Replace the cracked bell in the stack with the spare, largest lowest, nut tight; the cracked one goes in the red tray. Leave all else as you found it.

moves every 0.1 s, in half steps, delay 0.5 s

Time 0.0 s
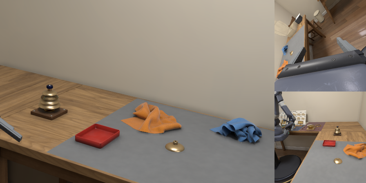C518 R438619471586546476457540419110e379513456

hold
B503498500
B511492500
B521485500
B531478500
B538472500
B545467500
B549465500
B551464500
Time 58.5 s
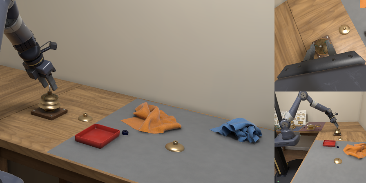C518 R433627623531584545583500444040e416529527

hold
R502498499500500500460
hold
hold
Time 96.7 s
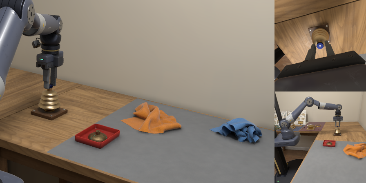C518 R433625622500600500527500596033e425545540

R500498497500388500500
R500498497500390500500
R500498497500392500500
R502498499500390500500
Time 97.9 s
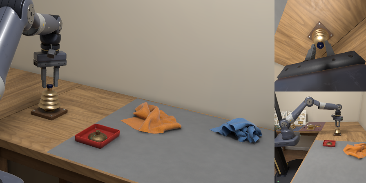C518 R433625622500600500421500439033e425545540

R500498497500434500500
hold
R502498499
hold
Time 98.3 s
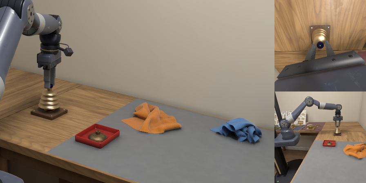C518 R433625622500600500493500400033e425545540

R500498497500500500467
hold
hold
hold
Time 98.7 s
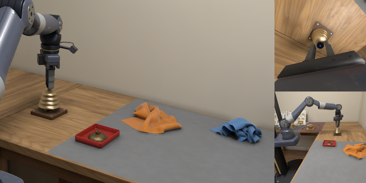C518 R433625622500600500541500409033e425545540

hold
hold
R502498499500508500500
R502498499500546500500
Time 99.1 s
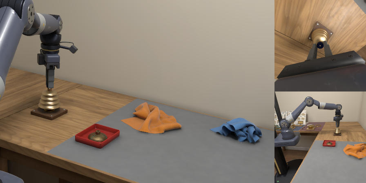C518 R433624622500600500541500409024e425545540

R502498499502588499500
R502498499500606500500
R502498499500610500500
R502498499500610500500
R502498499500610500500
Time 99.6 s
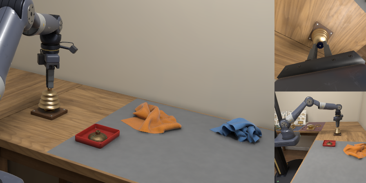C518 R433624622500600500534500406023e425545540

R502498499500610500500
R502498499500610500500
R502498499500612500500
R502498499500612500500
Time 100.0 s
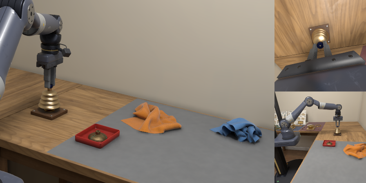C518 R433624622500600500458500409023e425545540

R502498499500610500500
R502498499500610500500
R502498499500612500500
R502498499500610500500
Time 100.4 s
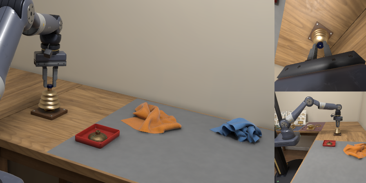C518 R433624622500600500404500471023e425545540

R502498499500612500500
R502498499500610500500
R502498499500610500500
R502498499500610500500
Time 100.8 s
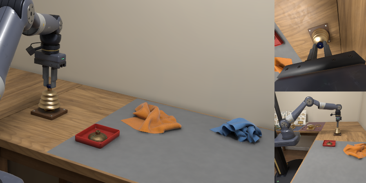C518 R433625622500600500414500551023e425545540

R502498499500610500500
R502498499500610500500
R502498499500610500500
R502498499500610500500
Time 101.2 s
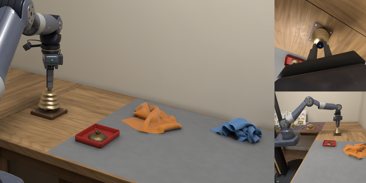C518 R433625622500600500481500598023e425545540

R502498499500612500500
R502498499500604500500
R502498499500566500500
hold
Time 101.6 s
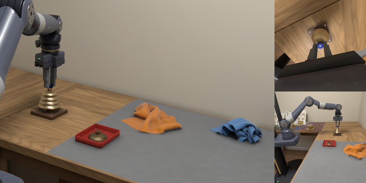C518 R433625622500600501559500581023e425545540

hold
hold
R502498499500500500510
hold
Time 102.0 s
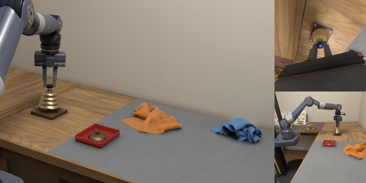C518 R433625622500600500599500516023e425545540

hold
hold
R500498497500474500500
R500498497500430500500
R499498498500400500500
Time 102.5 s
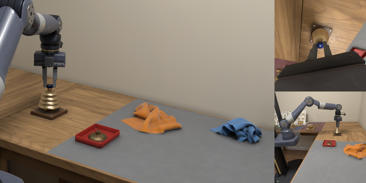C518 R433625622500600500599500512023e425545540

R499498498500390500500
R500498497500388500500
R500498497500388500500
R502498499500388500500
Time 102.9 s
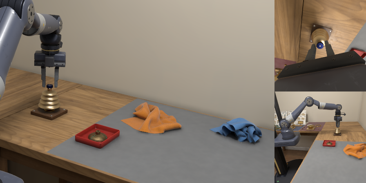C518 R433625622500600500598500519033e425545540

R502500499500390500500
R500500497498390501500
R500498497498388501500
R502498499501390502500
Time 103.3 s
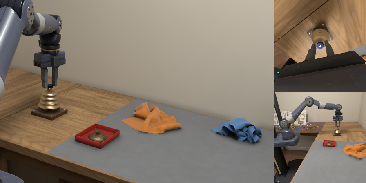C518 R433625622500600500556500583033e425545540

R502498499501390502500
R500498497500392500500
R500498497500392500500
R500498497500390500500
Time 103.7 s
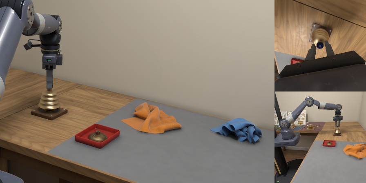C518 R433625622500600500475500597033e425545540

R502498499500390500500
R500498497500390500500
R500498497500390500500
R500498497500388500500
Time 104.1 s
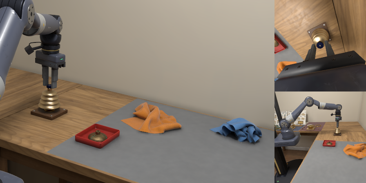C518 R433625622500600500411500546033e425545540

R502498499501388502500
R502500499501390502500
R502498499500392500500
R500498497500390500500
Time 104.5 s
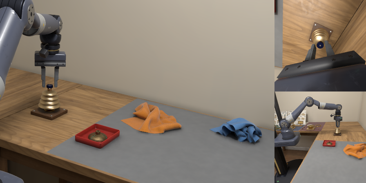C518 R433625622500600500406500466033e425545540

R500498497500390500500
R500498497502416499500
R499498498502460499500
R502498499500490500500
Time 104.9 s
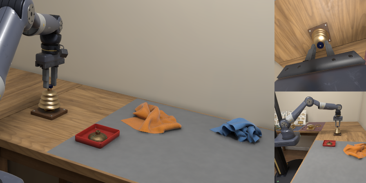C518 R433625622500600500462500407033e425545540

hold
hold
R500498497501500502467
hold
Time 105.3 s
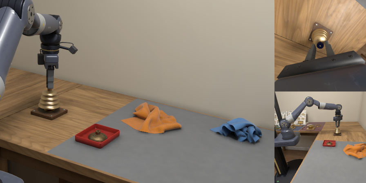C518 R433625622500600500537500407033e425545540

hold
hold
hold
hold
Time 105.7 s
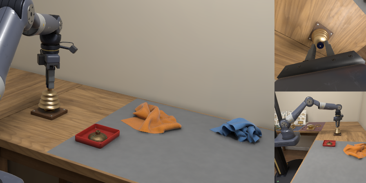C518 R433625622500600500541500409033e425545540

R500498497500526500500
R500498497500570500500
R499498498500600500500
R499498498500608500500
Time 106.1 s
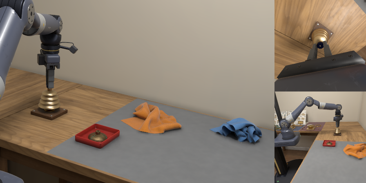C518 R433625622500600500541500409023e425545540

R499498498500610500500
R500498500500610500500
R500498500500610500500
R500498500500610500500
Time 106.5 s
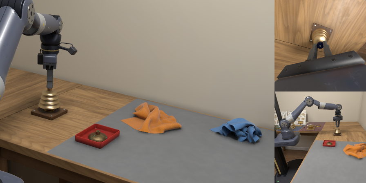C518 R433625622500600500508500400023e425545540

R500498500500610500500
R500498500500612500500
R500498500501610502500
R500498500503608500500
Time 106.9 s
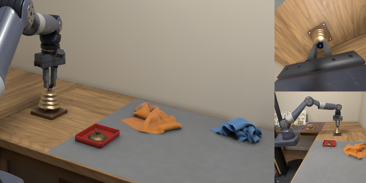C518 R433625622500600500431500427023e425545540

R500498500502610499500
R502498499500610500500
R502498499500610500500
R502498499502610499500
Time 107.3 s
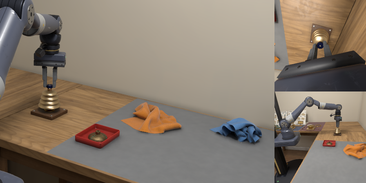C518 R433625622500600499400500502023e425545540

R502498499502610499500
R502498499500610500500
R502498499500612500500
R502498499500610500500
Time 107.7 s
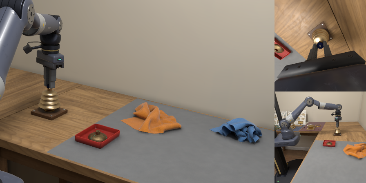C518 R433625622500600500434500575023e425545540

R502498499500612500500
R502498499500610500500
R502498499500610500500
R502498499500610500500
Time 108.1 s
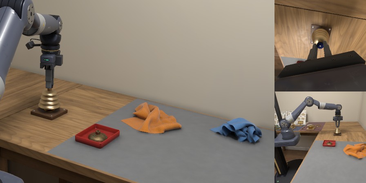C518 R433625622500600500511500599023e425545540

R502498499500584500500
R500498497500542500500
hold
hold
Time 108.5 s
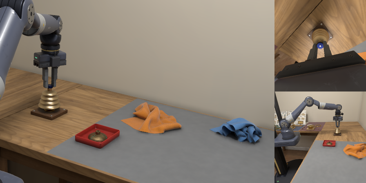C518 R433625622500600500582500558023e425545540

R500498497500498500511
hold
hold
hold
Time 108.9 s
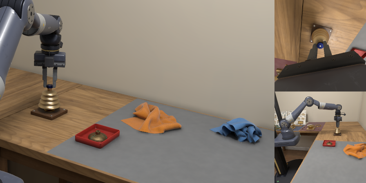C518 R433625622500600500599500512023e425545540

R502498499500492500500
R502498499500454500500
R502500499500414500500
R500500497500394500500
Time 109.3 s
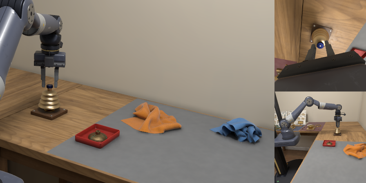C518 R433625622500600500599500513034e425545540

R500498497500390500500
R500498497500390500500
R502498499500390500500
R502498499501390502500
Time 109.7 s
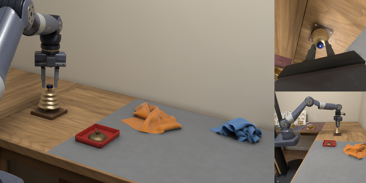C518 R433625622500600500593500536034e425545540

R500498497501388502500
R500498497500388500500
R499498498500390500500
R502498499500390500500
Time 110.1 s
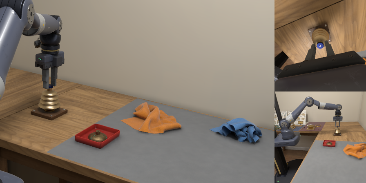C518 R433625622500600500537500593034e425545540

R502498499500390500500
R500498497500390500500
R500500497500390500500
R500498497500388500500
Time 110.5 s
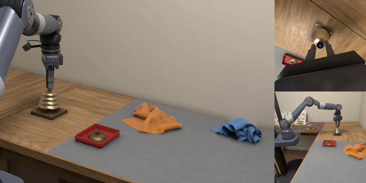C518 R433625622500600500456500590034e425545540

R502498499500388500500
R502498499500390500500
R500498497500390500500
R500498497500390500500
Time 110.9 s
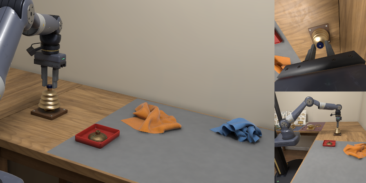C518 R433625622500600500404500528034e425545540

R500498497500390500500
R502498499500390500500
R502498499500390500500
R500500497500390500500
